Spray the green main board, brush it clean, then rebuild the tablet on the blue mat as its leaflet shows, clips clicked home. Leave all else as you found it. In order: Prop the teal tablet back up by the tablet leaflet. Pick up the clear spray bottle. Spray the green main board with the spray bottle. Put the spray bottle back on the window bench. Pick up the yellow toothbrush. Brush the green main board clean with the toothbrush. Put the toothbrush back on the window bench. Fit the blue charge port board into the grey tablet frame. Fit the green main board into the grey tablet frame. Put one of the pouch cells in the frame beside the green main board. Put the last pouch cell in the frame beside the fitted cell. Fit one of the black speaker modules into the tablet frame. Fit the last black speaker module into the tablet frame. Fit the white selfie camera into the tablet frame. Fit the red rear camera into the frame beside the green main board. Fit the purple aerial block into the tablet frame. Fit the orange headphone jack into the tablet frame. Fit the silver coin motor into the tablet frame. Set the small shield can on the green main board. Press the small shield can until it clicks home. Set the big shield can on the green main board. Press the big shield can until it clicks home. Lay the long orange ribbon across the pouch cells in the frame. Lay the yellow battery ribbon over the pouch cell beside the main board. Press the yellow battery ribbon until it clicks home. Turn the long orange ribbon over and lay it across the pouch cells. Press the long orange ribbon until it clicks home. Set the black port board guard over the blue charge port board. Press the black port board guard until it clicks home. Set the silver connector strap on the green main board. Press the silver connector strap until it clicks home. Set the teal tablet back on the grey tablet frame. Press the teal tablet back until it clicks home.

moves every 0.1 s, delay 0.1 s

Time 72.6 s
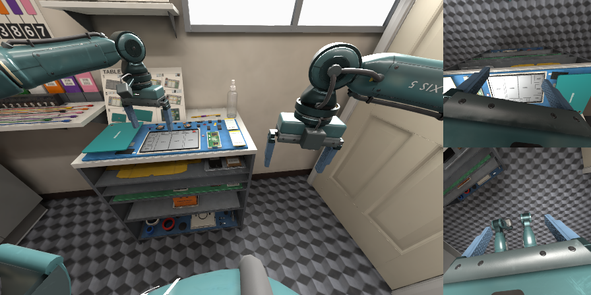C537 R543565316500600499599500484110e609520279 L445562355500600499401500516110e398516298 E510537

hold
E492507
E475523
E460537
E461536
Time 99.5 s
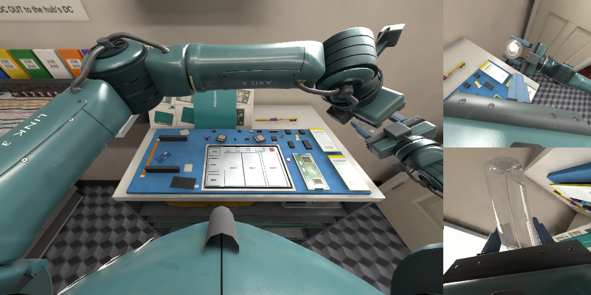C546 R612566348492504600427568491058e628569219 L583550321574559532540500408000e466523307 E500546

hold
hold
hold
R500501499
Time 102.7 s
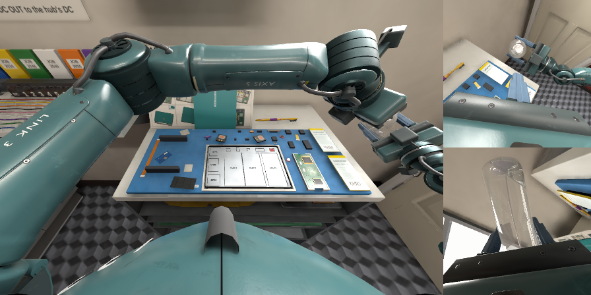C546 R617567346495498600429570498058e635534225 L583550321574559532540500408000e467522307 E500546

hold
hold
R496503495505503497500 L505502502500499500500
R493505490509505494500 L509503504
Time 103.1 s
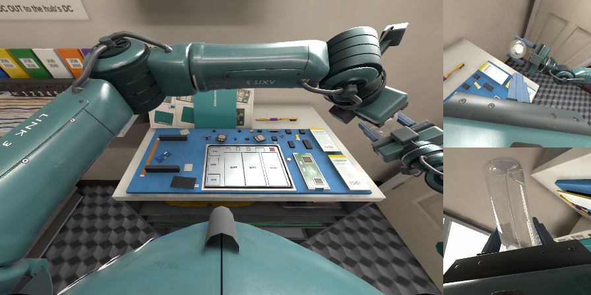C546 R617567346496497600429571499058e635534225 L583549321574559533540500409000e467522307 E500546

R492506489509505494500 L512504505
R493504492508504495500 L510503505501500499500
R496503496505503497500 L506502502
L502500501
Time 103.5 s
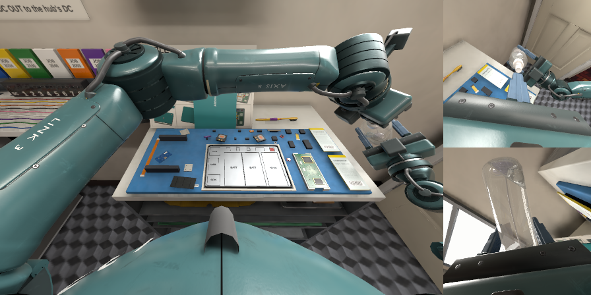C546 R614569342502485599436576512058e636535228 L587551323574558533541500409000e471524306 E500546

R500500500
hold
hold
hold
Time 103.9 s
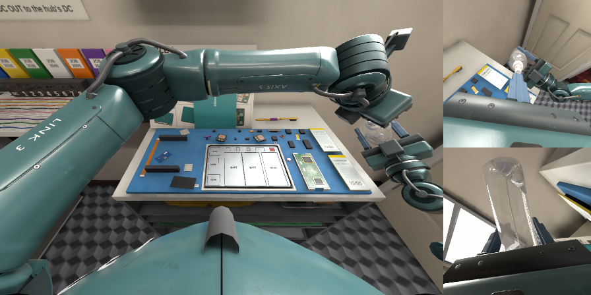C546 R614569342503485599436576513058e636536229 L588551323574558534541500409000e472524306 E500546

hold
R499499500
hold
hold
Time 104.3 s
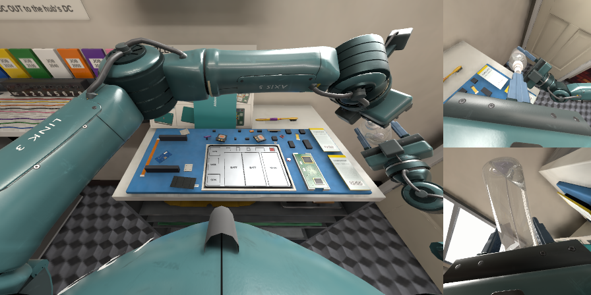C546 R614569342502485599436576513058e636536229 L588551323574558534541500409000e472524306 E500546

hold
L507505503
L513510506
R500500500 L512510505
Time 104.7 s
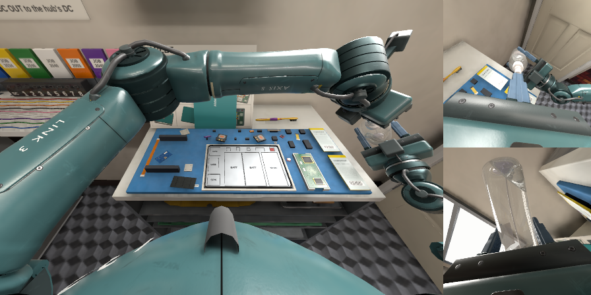C546 R614569342503485599436576513058e636536229 L590552324574558534541500409000e473524305 E500546

R498499499 L508506504
R496497498 L505504503
R494496498 L505505503
hold
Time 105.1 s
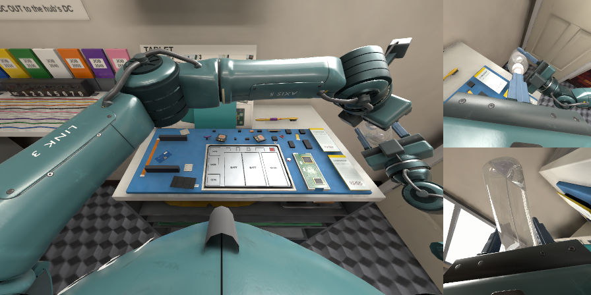C546 R614569342503485599436576513058e636536228 L593554325575558533541500409000e476526304 E500546

R494496499
hold
hold
L500501500
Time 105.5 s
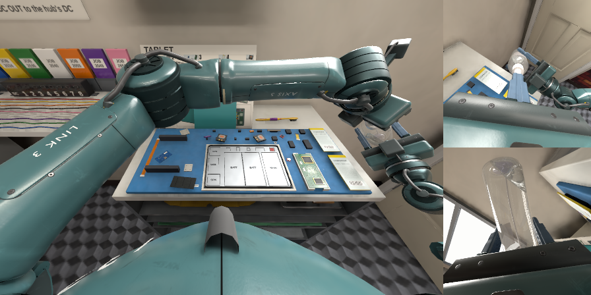C546 R614569342504486599436576513058e636535228 L593554326575558533541500409000e476527304 E500546

L495497497
L487491494
R497496500 L479486491499499500500
R501493505501502500500 L469483491498496499500
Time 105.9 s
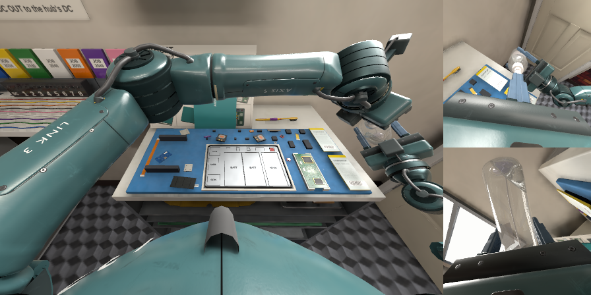C546 R612568341502485599436576513058e636535228 L587551323574558534541500409000e471524306 E500546

R503487512502505500500 L460485493497492497510
R503481525505515500500 L449490498495485495507
R502479536507523500500 L439496501492478493509
R498484546503519505500 L433500504490474493500e452498506
